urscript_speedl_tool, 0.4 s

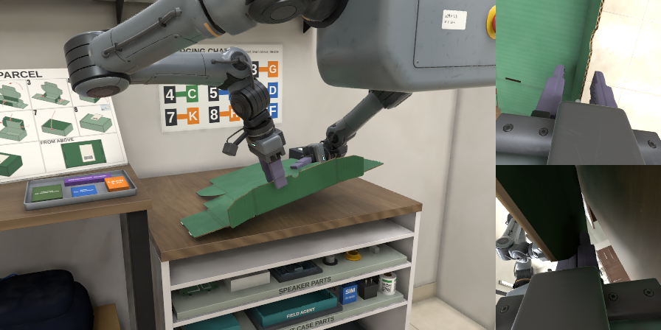R 147 336 1239, -70 15 -70, 24 97 -3, 6. L 64 283 956, 29 93 23, 41 9 -91, 35. Base. Camera 414, 0 25 97, 100 1 0

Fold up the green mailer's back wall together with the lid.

speedl(in_tool([0.000, 0.005, 0.000, -0.02, 0.02, -0.18]), a=5) # right
rq_move(255) # right
speedl(in_tool([-0.001, -0.004, -0.076, 0.11, 0.16, -0.40]), a=5) # left
rq_move(159) # left
set_base([0.000, 0.000, 0.000])
